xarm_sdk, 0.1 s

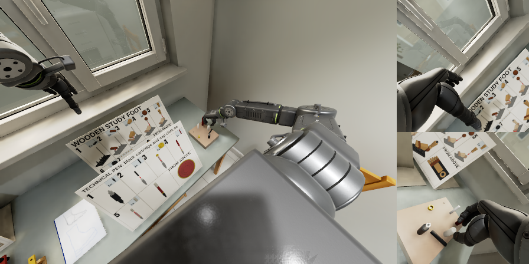R 467 -381 94, 7 -1 -100, 89 45 6, 20, tips 13 23 104, 20 55 105, 5 56 105, -8 34 56, -18 33 50. L 564 75 442, 0 0 -100, -100 0 0, 81, tips 13 10 103, 18 -89 104, 3 -90 105, -11 -90 102, -24 -88 86. Base. Head -36 55. Camera 112 -44 710, 46 -33 -82, -59 -81 0
right.set_servo_cartesian([466.5, -381.0, 94.1, 176.5, 2.5, 116.9])
right.set_gripper_position(216)
right.move_thumb(13.0, 22.9, 104.3)
right.move_index(20.2, 55.5, 105.0)
right.move_middle(5.0, 56.4, 104.9)
right.move_ring(-8.4, 33.5, 55.5)
right.move_little(-18.0, 32.5, 50.1)
left.set_servo_cartesian([563.6, 74.6, 442.0, 179.9, 0.1, -90.0])
left.set_gripper_position(850)
left.move_thumb(12.6, 10.3, 103.3)
left.move_index(17.7, -89.1, 104.2)
left.move_middle(3.3, -89.6, 105.2)
left.move_ring(-10.5, -90.1, 102.1)
left.move_little(-23.7, -87.9, 85.7)
base.move(0.0, 0.0, 0.0)
head.move(-36.1, 55.3)

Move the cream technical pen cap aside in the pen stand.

right.set_servo_cartesian([465.9, -380.7, 73.0, 176.5, 2.7, 116.9])
right.set_gripper_position(215)
right.move_thumb(13.1, 22.7, 104.4)
right.move_index(19.9, 55.2, 104.8)
right.move_middle(5.0, 55.7, 104.5)
right.move_ring(-8.4, 34.1, 55.4)
right.move_little(-17.7, 32.5, 49.9)
left.set_servo_cartesian([563.6, 74.6, 442.0, 179.8, 0.1, -90.0])
